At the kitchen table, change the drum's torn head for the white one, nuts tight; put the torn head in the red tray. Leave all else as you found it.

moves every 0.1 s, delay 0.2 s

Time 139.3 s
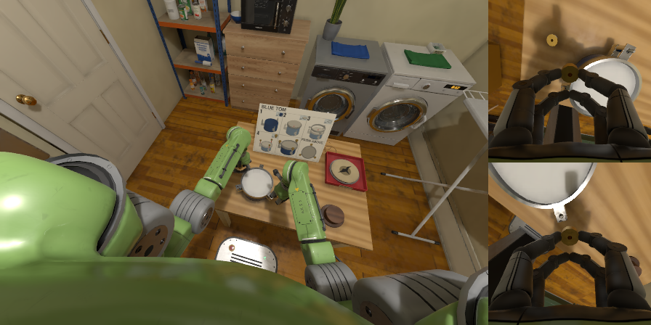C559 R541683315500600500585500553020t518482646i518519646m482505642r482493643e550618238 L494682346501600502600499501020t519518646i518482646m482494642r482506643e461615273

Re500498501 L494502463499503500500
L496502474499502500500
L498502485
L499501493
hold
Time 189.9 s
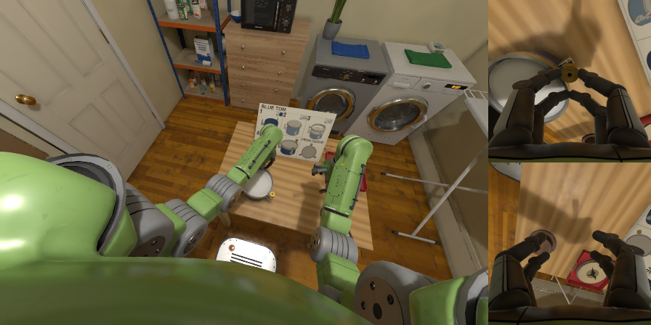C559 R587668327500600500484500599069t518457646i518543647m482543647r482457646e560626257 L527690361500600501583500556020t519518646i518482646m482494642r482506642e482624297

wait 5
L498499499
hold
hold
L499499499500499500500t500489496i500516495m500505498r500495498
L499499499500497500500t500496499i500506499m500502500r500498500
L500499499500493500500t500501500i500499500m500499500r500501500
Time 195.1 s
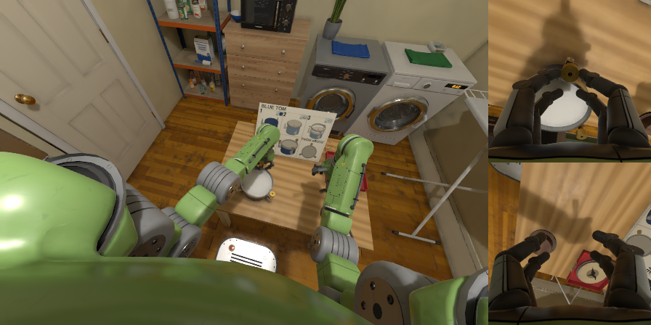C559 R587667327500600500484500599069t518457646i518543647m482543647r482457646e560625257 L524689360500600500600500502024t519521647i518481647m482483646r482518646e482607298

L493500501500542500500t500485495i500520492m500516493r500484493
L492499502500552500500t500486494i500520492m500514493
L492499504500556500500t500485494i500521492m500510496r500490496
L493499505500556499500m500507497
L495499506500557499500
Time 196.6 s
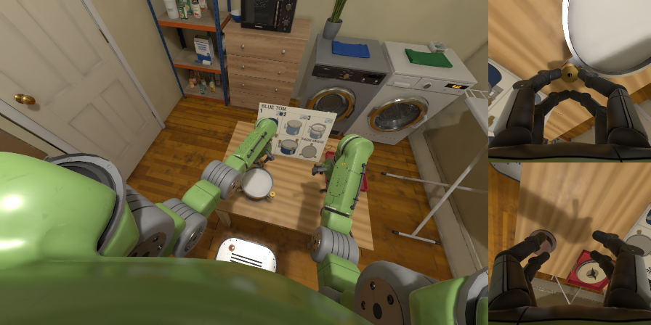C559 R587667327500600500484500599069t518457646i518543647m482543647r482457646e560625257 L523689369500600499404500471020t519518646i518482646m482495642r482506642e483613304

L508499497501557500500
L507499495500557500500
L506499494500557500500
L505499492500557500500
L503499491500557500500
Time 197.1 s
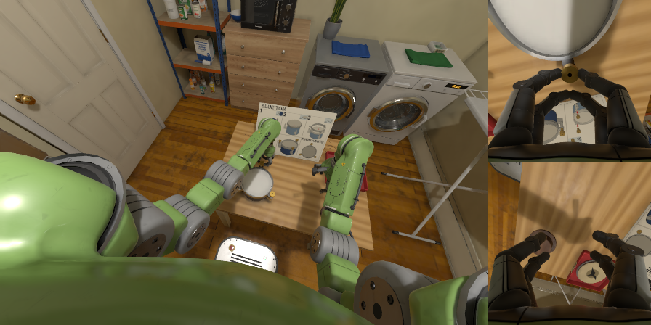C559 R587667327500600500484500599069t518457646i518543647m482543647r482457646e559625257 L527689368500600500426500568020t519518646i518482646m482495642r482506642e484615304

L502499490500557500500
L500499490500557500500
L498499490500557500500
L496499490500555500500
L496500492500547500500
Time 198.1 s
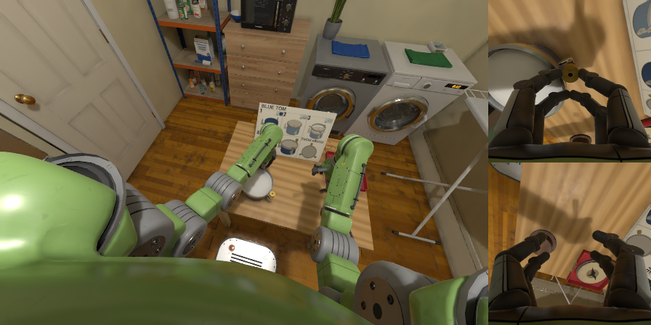C559 R587667327500600500484500599069t518457646i518543647m482543647r482457646e559625257 L527689361500600500570500572020t519519646i518482646m482495642r482506642e483621298

L499499499500499500500t500492498i500511497m500504499r500497499
L499499500500497500500t500499500i500501500m500501500r500499500
L500499500500493500500t500501500i500499500m500499500r500501500
L500500501500487500500t500501500i500499500m500498500r500502500
L501500503500475499500t500502500i500498500m500498500r500502500
L502499505500463499500t500502500i500497500m500497500r500503500
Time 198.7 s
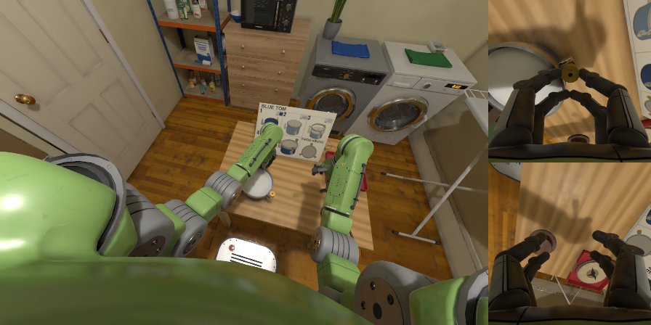C559 R587667327500600500484500599069t518457646i518543647m482543647r482457646e560625257 L528689361500600500564500577024t519521647i518481647m482493643r482508642e483621299

L501499506500453500500t500506499i500494499m500488502r500510502
L500499507500446500500m500486503r500512503
L499498508500442500500t500502500i500497500m500487503r500512503
L498498508500441500500r500508502
L495499506500442500500m500496501
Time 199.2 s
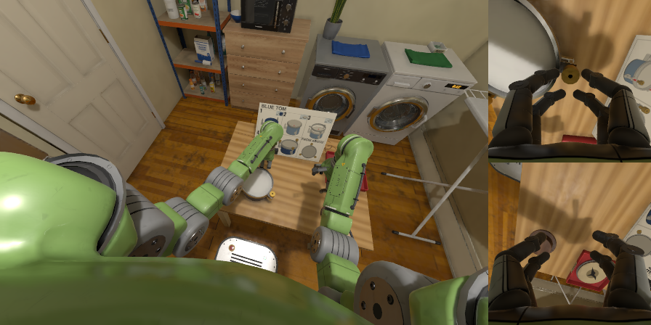C559 R587667327500600500484500599069t518457646i518543647m482543647r482457646e560625257 L528690365500600500490500600035t519527646i518475646m482481645r482518645e485617302

L494499506500442500500r500503501
L492500504500442500500
L492499504500441500500
L490499501500441500500m500499500
L491498500500442500500
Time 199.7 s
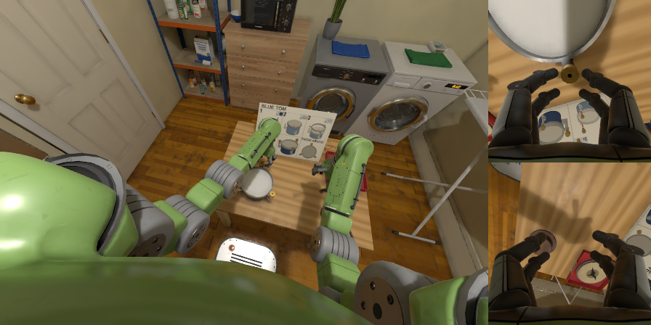C559 R587667327500600500484500599069t518457646i518543647m482543647r482457646e560625257 L526690368500600500408500539035t519526647i518475647m482476646r482525646e484613305

L491499497500442500500
L491499495500441500500
L492500494500441500500e495500494
L493500493500442500500
L495499491500442500500
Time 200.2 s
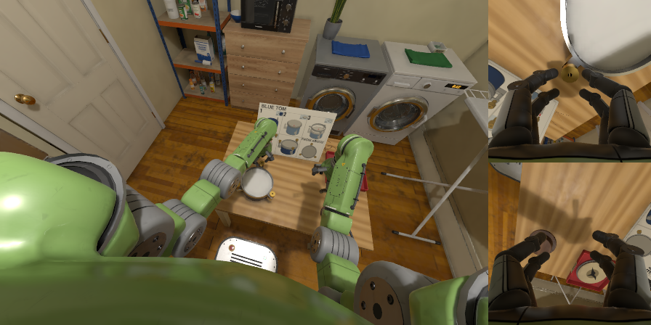C559 R587667327500600500484500599069t518457646i518543647m482543647r482457646e560625257 L521689368500600500422500437035t519526647i518475647m482475646r482525647e481611302

L496499491500441500500
L499499490500441500500
L500500490500442500500e499500495
L502500491500442499500e499503495
L504499492500441499500e501500497
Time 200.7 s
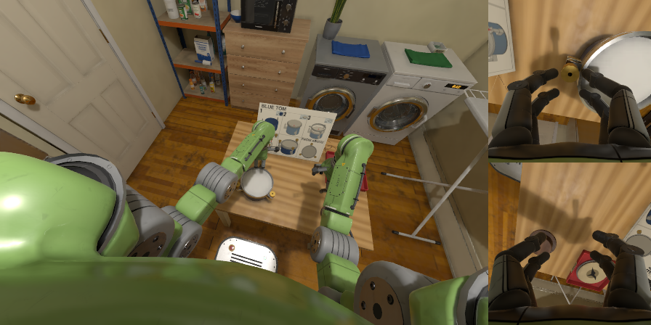C559 R587667327500600500484500599069t518457646i518543647m482543647r482457646e560625257 L520689364500600500518500402035t519526647i518475647m482475646r482525647e480610299

L506499493500441500500e503500499
L507499494499443500500e504500500
L506499496500452500500
L505499498500463500500
L502500498500479500500
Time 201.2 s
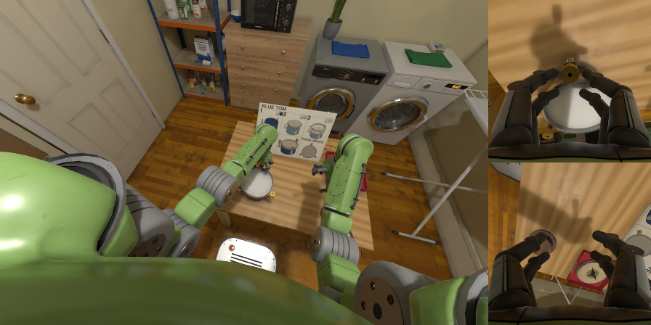C559 R587667327500600500484500599069t518457646i518543647m482543647r482457646e560625257 L523689360500600500595500467035t519526647i518475647m482475646r482525647e481610297

hold
hold
hold
Lt499497500i500503500m500502500r500497500
L500499499t499494500i500505500m500504500r500495500
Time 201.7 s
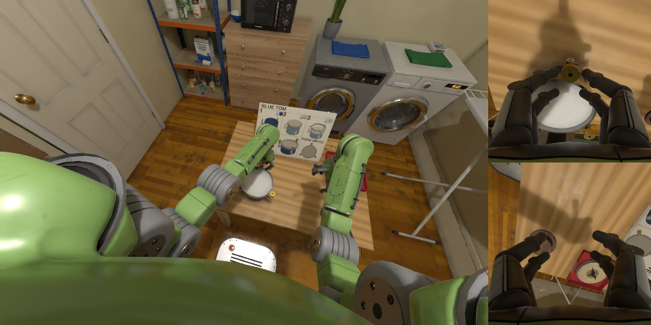C559 R587667327500600500484500599069t518457646i518543647m482543647r482457646e560625257 L524689360500600500600500493035t519526647i518475647m482475646r482525647e481609298

L500499499500501500500i500505500m500504500
Lt500494500i500505500m500504500r500495500
L499499499500502499500t500495500i500505500m500504500r500495500
L498499499500504499500t500499500i500501500m500504500
L496500500500514500500t500497498i500505498m500502499r500497499
L495500501500528500500t500491497i500512496m500508497r500491497
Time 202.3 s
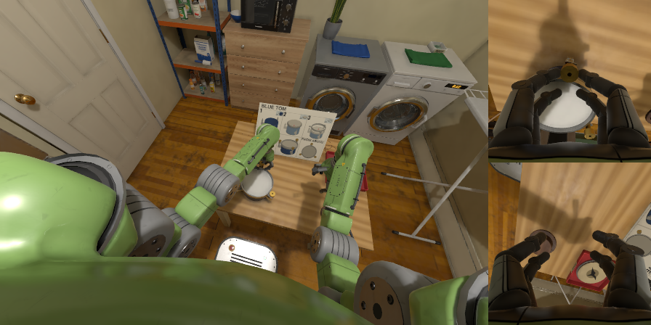C559 R587667327500600500484500599069t518457646i518543647m482543647r482457646e560625257 L524689360501600500600499490023t518519647i518480647m482481646r482518647e481609297

L493499502501542500500t500485494i500519493m500515494r500485493
L492499503501551500500t500484494i500521492m500516494r500484493
L493499505500555500500t500484494i500522491
L494499506500556500500
L496499507501557500500
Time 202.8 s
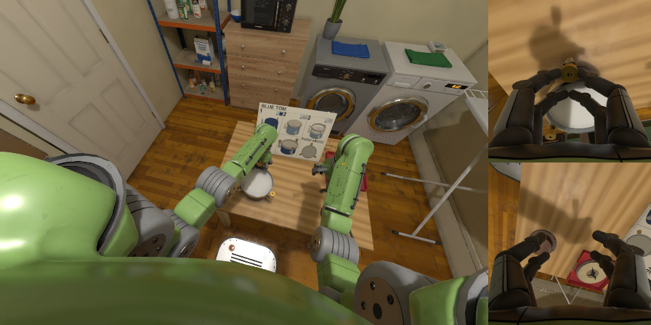C559 R587667327500600500484500599069t518457646i518543647m482543647r482457646e560625257 L521689361500600500572500430021t518518647i518481647m482493642r482505642e480611298

L497499508501557500500i500521492m500506498r500494498
Re500499501 L499499508500556500500e502507507
L501499508500556500500t500486494i500520492m500505498r500495498
L503499507501556500500t500487495i500518493m500504498r500496498
L505499506501556499500t500488496i500517494m500503499r500498499
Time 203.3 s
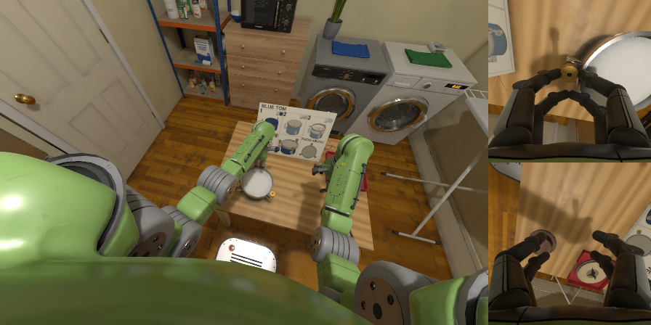C559 R587666327500600500484500599069t518457646i518543647m482543647r482457646e560624257 L520689365500600500476500403020t518518647i518481647m482493642r482505642e480614301

L506499505500557500500m500502499
L507499504500557500500i500516494r500498499
L508499502501556500500t500489496i500515495m500501500r500499500
L508499500501556499500i500514495m500501500
L508499498500557500500t500490496m500500499r500499500
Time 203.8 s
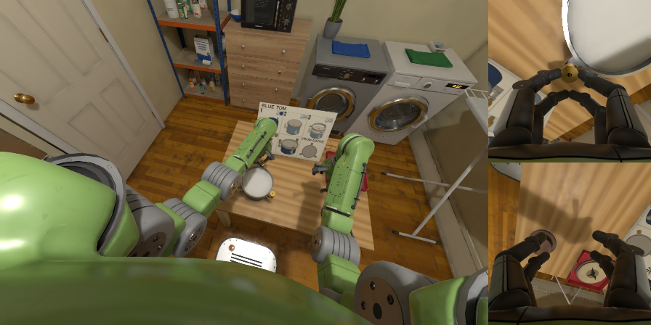C559 R587666327500600500484500599069t518457646i518543647m482543647r482457646e560624257 L523689369501600500404500471021t518518647i518481647m482493643r482506642e483615304

L508499496500556500500i500513496m500500499r500500499
L507499494501556500500t500490497m500499500r500501500
L506499493501556499500t500489496i500514495m500501500r500499500
L504499492500556500500t500486495i500518493m500505498r500496498
L503500491500556500500
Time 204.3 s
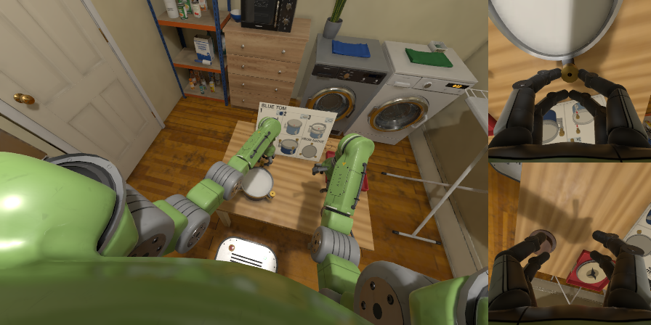C559 R587666327500600500484500599069t518457646i518543647m482543647r482457646e560624257 L527689367501600500426500567021t518519647i518481647m482491643r482507642e484617303

L501500490500556500500t500487496i500517494m500503499r500497499
L500499490500557500500t500488496i500515495m500502500r500498500
L498499490500557500500t500489496m500501500r500499500
L496500491500555500500t500490496i500513495m500499500r500501500
L495500492500547500500t500491497i500511496m500498501r500502501
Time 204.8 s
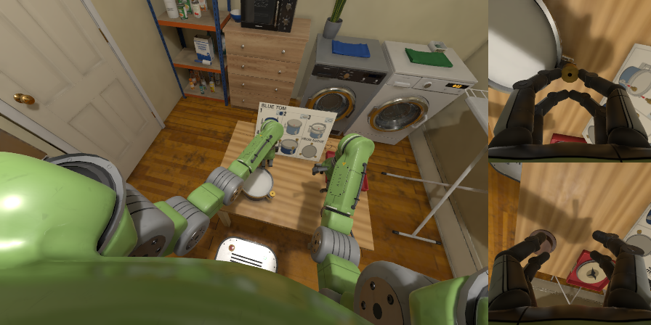C559 R587666327500600500484500599069t518457646i518543647m482543647r482457646e559624257 L529689364500600500520500598021t518518647i518481647m482492643r482506643e484620300

L495499494500536500500t500492497i500509497m500497501r500504501
L497500497500521500500i500510497r500502501
Lt500491497m500499500
Lt500489496i500513495m500502499r500497499
Lt500488496i500515494m500505498r500495498
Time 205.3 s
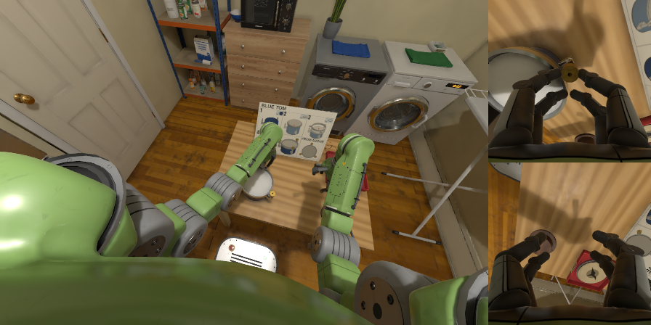C559 R587666327500600500484500599069t518457646i518543647m482543647r482457646e560624257 L527689361500600500576500565021t518518647i518481647m482490644r482509644e482623298

Lt500491497i500512496m500503499r500497499
L499499499500499500500t500497499i500504499m500499500r500501500
L499499499500497500500t500501500i500499500m500497501r500503501
L499499500500493500500t500501500i500498500m500496501r500504501
L500499501500487500500t500502500i500498500m500496501r500504501
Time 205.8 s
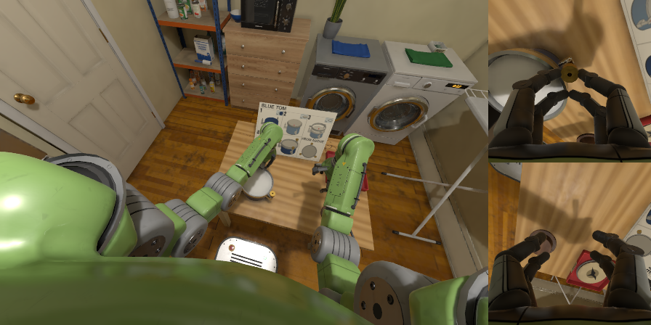C559 R587666327500600500484500599069t518457646i518543647m482543647r482457646e560624257 L527689361500600500575500566022t518519647i518481647m482491643r482507643e482623298

L501499502500475500500t500502500i500497500m500496501r500504501
L502499504500464499500t500505500i500495500m500493501r500509501
L502500506501454499500i500496500m500490502r500511502
L502500507500447500500m500491502r500511502
L500499507500444500500m500493502
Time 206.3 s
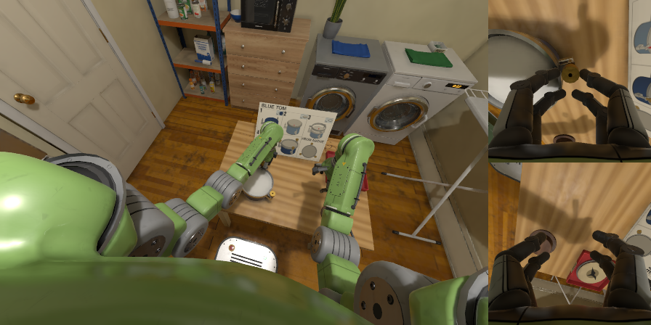C559 R587666327500600500484500599069t518457646i518543647m482543647r482457646e560624257 L528689363501600500540500592032t518524647i518476647m482484644r482515644e483620300

L498498508500443500500t500500499r500504501
L496499507500443500500r500502500
L495499506500443500500r500502500
L493499505500444500500m500499500
L492499504500444500500
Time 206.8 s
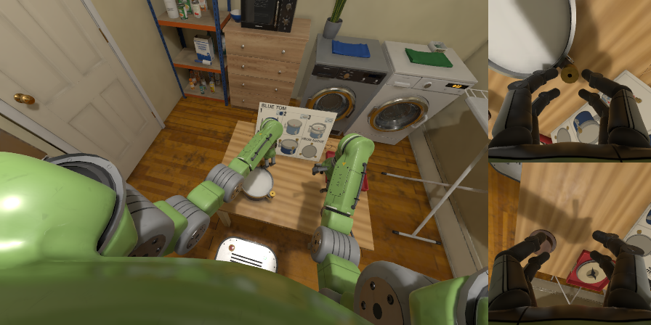C559 R587666327500600500484500599069t518457646i518543647m482543647r482457646e560624257 L528689367500600500441500581035t518525647i518474647m482476647r482524646e484616303

L491499502500443499500
L491499500500443500500
L491499498500444500500
L491499497500443500500
L491500496500443500500
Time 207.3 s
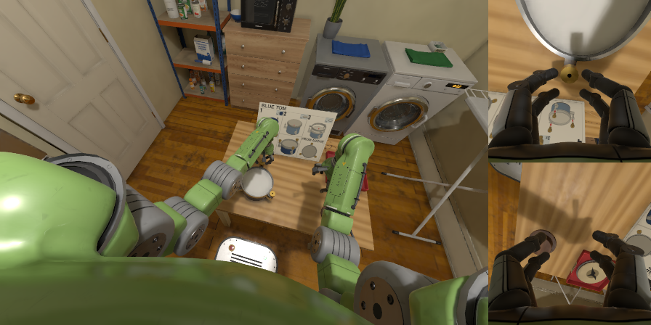C559 R587666327500600500484500599069t518457646i518543647m482543647r482457646e560624257 L524689369500600500400500490035t518525646i518474647m482475647r482525646e483613304

L492500494500443500500
L494499492500444500500
L495499491500444500500
L497500491500443500500
L499500491500443499500
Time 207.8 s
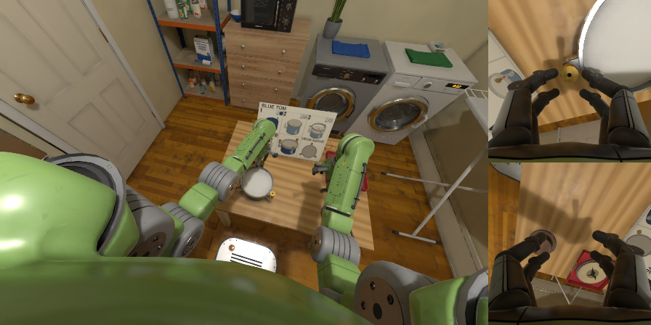C559 R587666327500600500484500599069t518457646i518543647m482543647r482457646e560624257 L520689366500600500458500409035t518525646i518474647m482475647r482525646e480611301

L501499491500444499500
L502499491500443500500
L504499492500443500500
L505499493500445499500
L505499494500453499500
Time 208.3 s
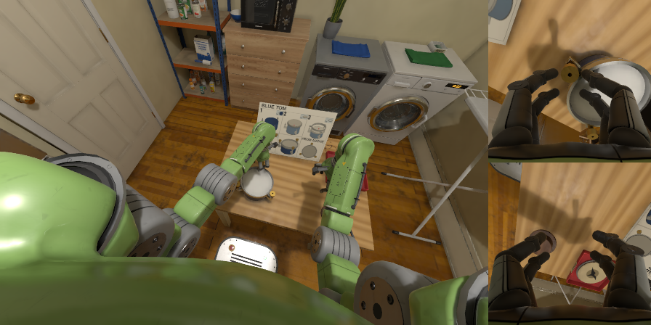C559 R587666327500600500484500599069t518457646i518543647m482543647r482457646e560624257 L521689362500600501558501419035t518525646i518474647m482475647r482525646e480608298

L504499496499463500500
L502500498499479500500
L500499499500493500500
hold
L499499499
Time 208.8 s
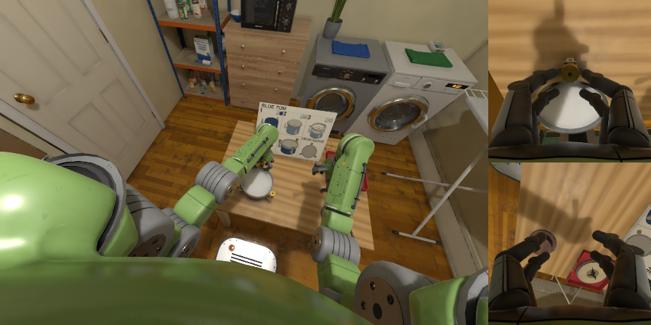C559 R587666327500600500484500599069t518457646i518543647m482543647r482457646e560624257 L523689360500600500596500470035t518525646i518474647m482475647r482525646e481605298

Lt500498500i500504499m500503500r500498500
Lt500495500i500506499m500505500r500496500
L500499500m500505500e500503501
Re501500502 L500499500500501500500t500495500i500504500m500505500r500496500e500506500
Lt501500500i500501500m500505500r500496500e499506499
L499499499500501500500t500501500i500499500r500496500
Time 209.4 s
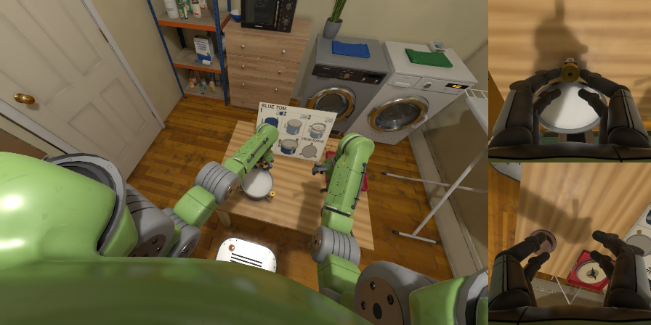C559 R587666327500600500484500599069t518457646i518543647m482543647r482457646e560624257 L523688360500600500595500470026t518521647i518479646m482480647r482522646e481606298

L499500499500504500500r500496500
L497500500500515500500t500494498i500508497m500506497r500495498
L495499501500528500500t500488496i500516495m500513494r500488495
L494499503500543500500t500485495i500521493m500518492r500484493
L493499505500554500500m500513494
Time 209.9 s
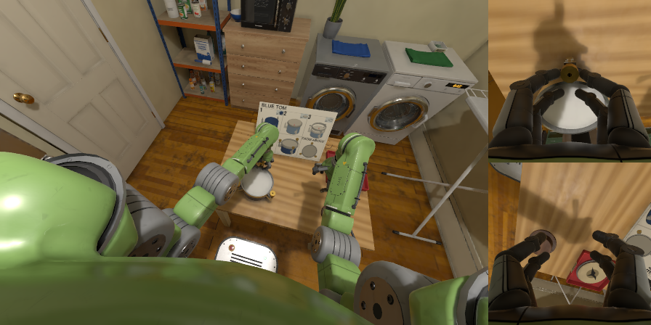C559 R587666327500600500484500599069t518457646i518543647m482543647r482457646e560623257 L522688361500600500590500456024t519520646i518480646m482486645r482515645e480607298

L494499507500559500500t500486495i500519493m500508497
L496499508501560500500
L498499508501560500500
L500499508500560500500
L502499508500560500500
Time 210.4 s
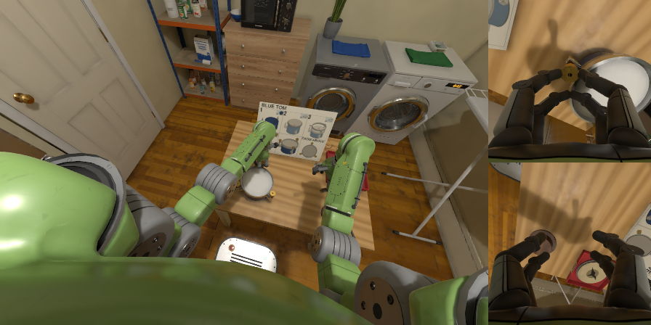C559 R587666327500600500484500599069t518457646i518543647m482543647r482457646e560623257 L520688364500600500510500401021t519518646i518482646m482496642r482507642e480610300

L504499507500560500500
L506499506500560500500
L507499504500560500500
L508499502500560500500
L508499501501560500500
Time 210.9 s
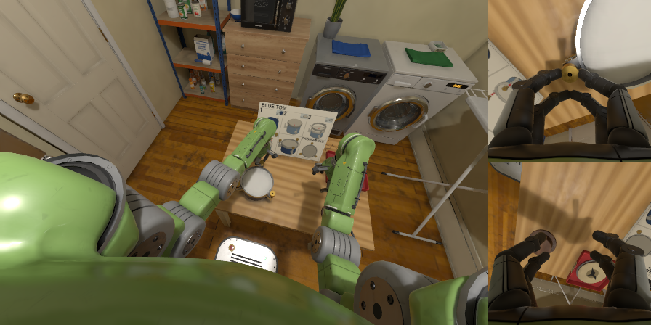C559 R587666327500600500484500599069t518457646i518543647m482543647r482457646e560623257 L522688368500600500416500446021t519518646i518482646m482496642r482507642e482612304

L508499498501561500500
L508499496500560500500
L507499495500560500500
L506499493500560500500
L504499491500560500500
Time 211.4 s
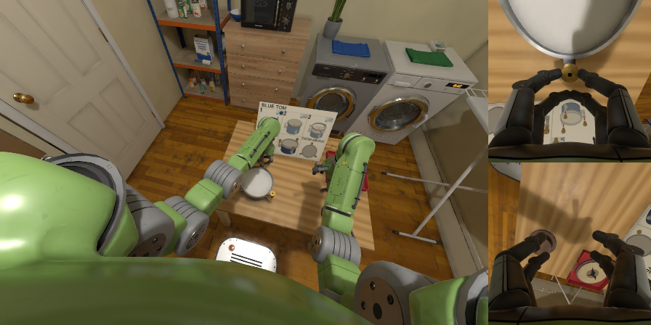C559 R587666327500600500484500599069t518457646i518543647m482543647r482457646e559623257 L526688368500600500414500551021t519518646i518482646m482496642r482507642e484614304

L503499490500560500500
L501500490500560500500
L499500490500560500500
L497499490500560500500
L495499491500558500500
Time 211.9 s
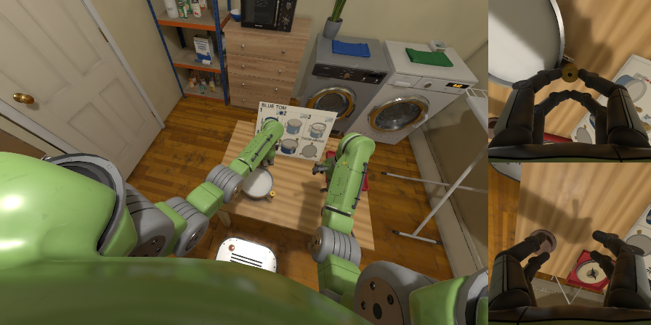C559 R587666327500600500484500599069t518457646i518543647m482543647r482457646e559623257 L529688364500600500506500600021t519518646i518482646m482496642r482507642e484618301

L494500493500549500500
L495500495501537500500
L496499497500521500500
Le499508500
L499499499500501500500
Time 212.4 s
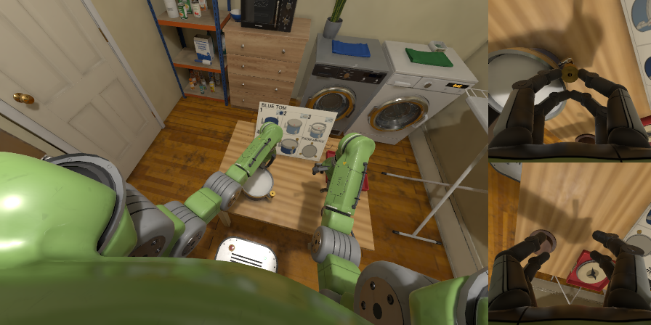C559 R587666327500600500484500599069t518457646i518543647m482543647r482457646e560623257 L527688361500600501580499560021t519518646i518482646m482496642r482507642e482622298

hold
hold
L499499500500499500500t500489496i501515495m500505498r500494498
L499499500500497500500t500496499i500505499m500502500r500498500
L500499500500492500500t500501500i500499500m500499500r500501500
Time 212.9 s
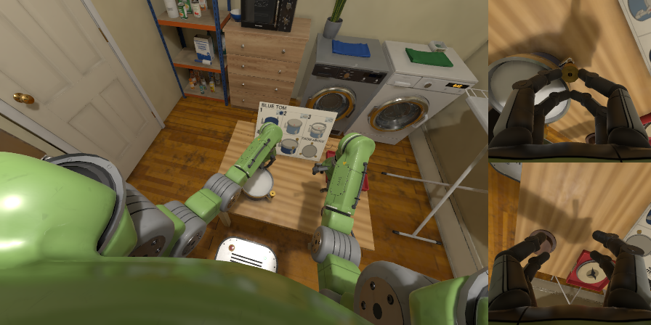C559 R587666327500600500484500599069t518457646i518543647m482543647r482457646e560623257 L527688361500600500582500558021t519519646i518482646m482496642r482508642e482623297

L501500501500487500500t500501500m500499500
L502500502500476500500t500502500i500498500m500498500r500502500
L502500503500464500500t500502500i500498500m500498500r500502500
L503499506500452500500t500505500i500495500m500492501r500508501
L502499507500445500500i500495500m500486503r500511503
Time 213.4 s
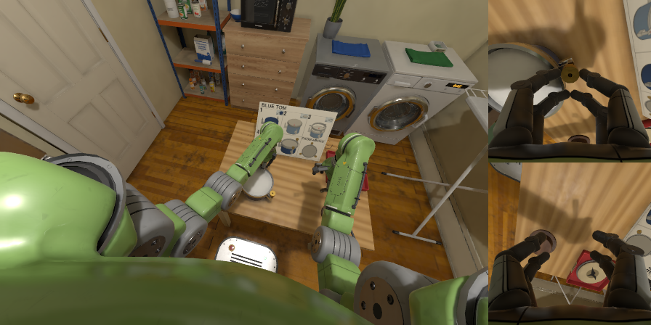C559 R587666327500600500484500599069t518457646i518543647m482543647r482457646e560624257 L528688362500600500556500583027t519522647i518479646m482493642r482510643e483621299

L501499508501441500500t500502500i500498500m500486503r500511503
L499498508501440500500m500489503r500508503
L497498508500440499500r500505501
L494499507500441499500m500496501r500503501
L493499506500441500500r500502500
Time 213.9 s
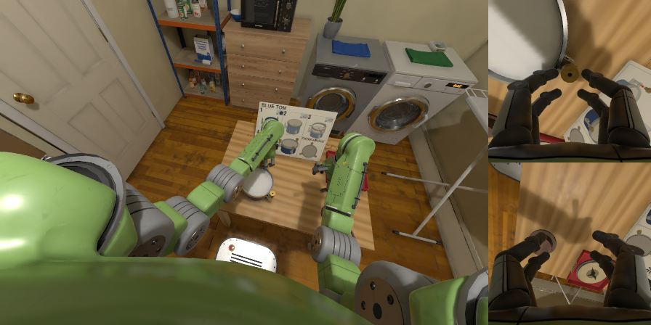C559 R587666327500600500484500599069t518457646i518543647m482543647r482457646e559623257 L528688366500600500455500589034t519525647i518475646m482477646r482523646e485616303

L492499504500441500500
L491499503500440500500r500501500
L490500500500440500500
L490499498501440500500
L490499497500440500500
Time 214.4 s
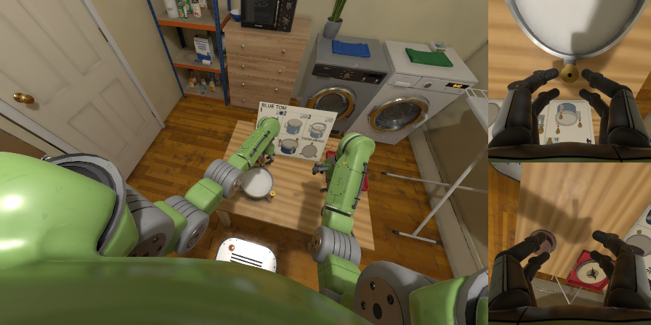C559 R587666327500600500484500599069t518457646i518543647m482543647r482457646e560623257 L524688369500600500400500501034t519525647i518475646m482475646r482525646e483612304

L491499495500440499500
L492500493500440499500
L494500492500441500500
L496499491500441500500
L498499490500440500500
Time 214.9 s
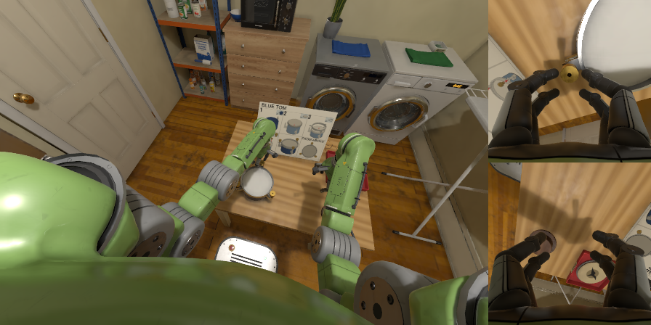C559 R587666327500600500484500599069t518457646i518543647m482543647r482457646e560623257 L520688367500600500454500411034t519525647i518475646m482475646r482525646e481610301

L499500490500440500500
L501499490500440500500
L503499491500440499500
L505500492500441499500
L507499494500442500500
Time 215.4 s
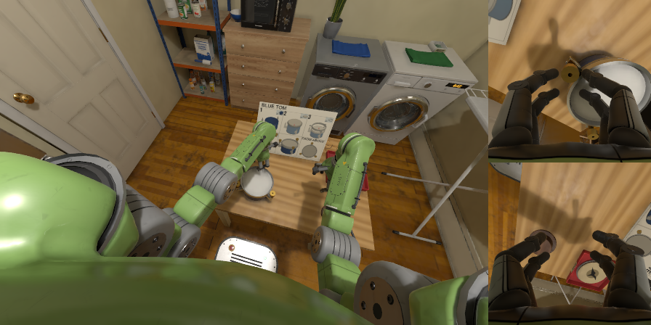C559 R587666327500600500484500599069t518457646i518543647m482543647r482457646e560623257 L520688362500600501558500419034t519525647i518475646m482475646r482525646e480607298

L506499496499451500500
L505499497500463500500
L502499498500479500500
hold
L499499499
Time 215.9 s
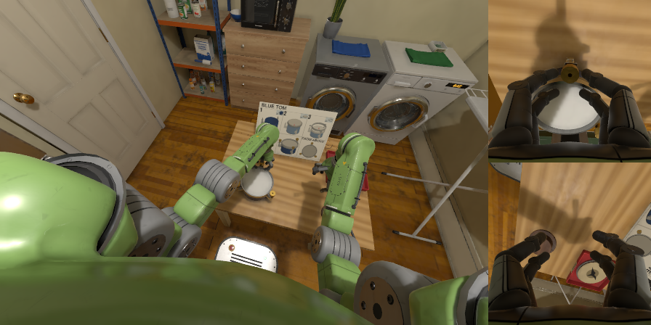C559 R587666327500600500484500599069t518457646i518543647m482543647r482457646e560623257 L523688360500600500598500483034t519525647i518475646m482475646r482525646e482603299

L499500499500500500500
hold
Lt500497500i500503500m500502500r500498500
Lt500495500i500505500m500505500r500495500
Lt500495500e499503500
L499499498t500495500i500505500m500505500r500495500
L499499498t500495500i500505500m500505500r500495500
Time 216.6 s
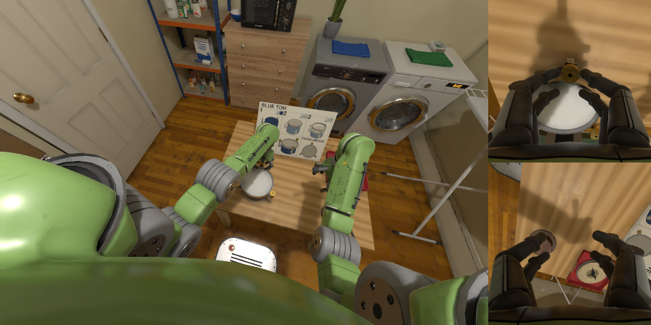C559 R587666327500600500484500599069t518457646i518543647m482543647r482457646e560624257 L523688360500600500599500484027t519522647i518479646m482478646r482522646e482604299

Lt500497499i500504499m500503499r500497499
Lt500492497i500511496m500510497r500491497
Lt500487494i500518492m500515493r500485493
Lt500486494i500519492m500515493r500485493
Lt500485494i500521492m500511495r500488495
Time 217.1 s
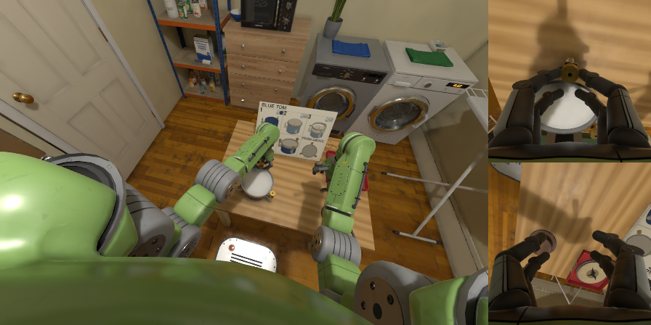C559 R587665327500600500484500599069t518457646i518543647m482543647r482457646e560623257 L523688360500600500599500484022t519519647i518481646m482487645r482513645e482604298

Lm500507498r500493498
hold
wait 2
L499499499500502500500
L497499500500514500500
L495499501500528499500
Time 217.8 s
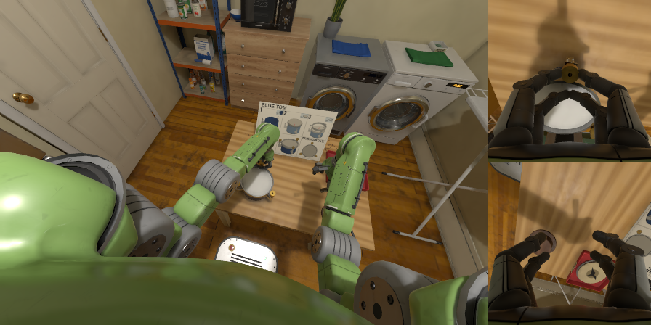C559 R587665327500600500484500599069t518457646i518543647m482543647r482457646e560623257 L523688360500600500598500482020t519518646i518482646m482494642r482506642e482604298

L493499502501542499500
L492499504501552500500
L493499506500556500500
L495499507500557500500
L497499507501558500500
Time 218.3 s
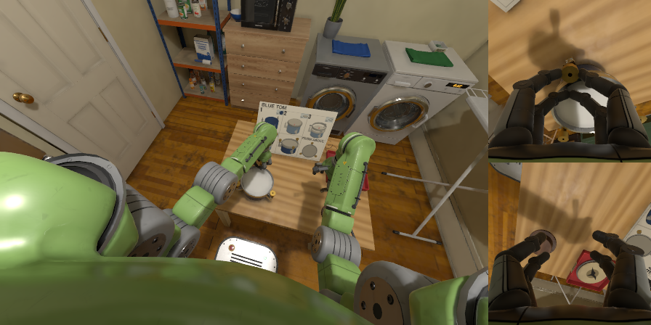C559 R587665327500600500484500599069t518457646i518543647m482543647r482457646e560623257 L520688362500600500558500418020t519519646i518482646m482494642r482506642e480606299

L498499508501558500500
L500499508500558500500
L502499507500557500500
L504499506500558500500
L505499505501558500500
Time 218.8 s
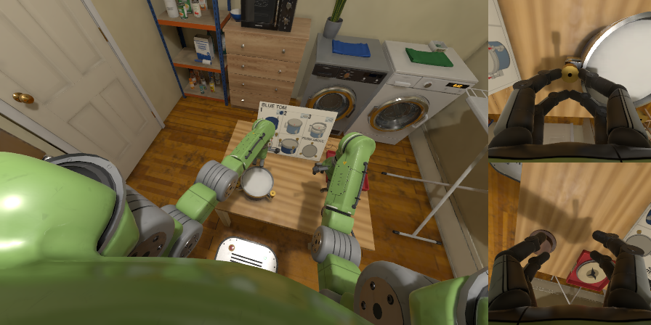C559 R587665327500600500484500599069t518457646i518543647m482543647r482457646e560623257 L520688366500600500457500410020t519518646i518482646m482494642r482506642e481609302

L506499504501558500500
L507499502500558500500
L508499500500557500500
L508499499500558500500
L508499497500558500500
